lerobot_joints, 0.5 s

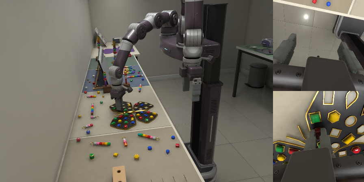R joints -39 89 4 50 0 38 70, 455 131 25, 0 -1 -100, -50 -86 1, 11. L joints 71 22 25 114 0 18 -72, 163 492 240, 0 0 -100, 0 -100 0, 94. Torso joints 861. Base. Camera 470 1239 599, -10 -91 -40, -99 14 -6
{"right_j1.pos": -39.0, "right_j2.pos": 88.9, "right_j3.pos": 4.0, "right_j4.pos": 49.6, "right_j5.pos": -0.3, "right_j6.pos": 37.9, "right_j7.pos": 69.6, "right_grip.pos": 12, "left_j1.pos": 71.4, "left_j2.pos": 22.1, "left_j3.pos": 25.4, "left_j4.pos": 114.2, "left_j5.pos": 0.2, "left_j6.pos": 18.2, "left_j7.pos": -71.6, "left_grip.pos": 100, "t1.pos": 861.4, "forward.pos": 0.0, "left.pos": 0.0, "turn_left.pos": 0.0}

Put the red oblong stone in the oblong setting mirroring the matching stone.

{"right_j1.pos": -39.0, "right_j2.pos": 89.6, "right_j3.pos": 3.9, "right_j4.pos": 48.9, "right_j5.pos": -0.3, "right_j6.pos": 37.9, "right_j7.pos": 69.6, "right_grip.pos": 28, "left_j1.pos": 71.4, "left_j2.pos": 22.2, "left_j3.pos": 25.4, "left_j4.pos": 114.2, "left_j5.pos": 0.1, "left_j6.pos": 18.3, "left_j7.pos": -71.5, "left_grip.pos": 100, "t1.pos": 861.3, "forward.pos": 0.0, "left.pos": 0.0, "turn_left.pos": 0.0}
